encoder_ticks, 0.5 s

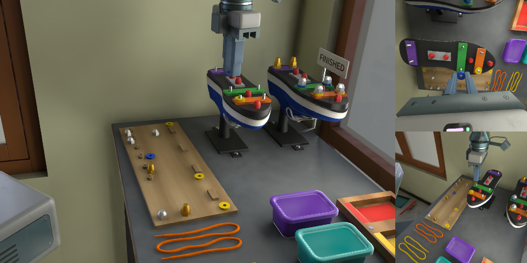R joints 8 35 -13 87 9 59 8, 602 -163 986, 1 0 -100, -52 -85 0, 19. Torso joints 511. Base. Camera -107 -527 1229, 76 47 -44, 54 -84 3
2135,2441,1895,3036,2150,2720,2141,19,511,0,0,2048

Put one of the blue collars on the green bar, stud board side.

2135,2445,1896,3040,2151,2712,2141,0,511,0,0,2048
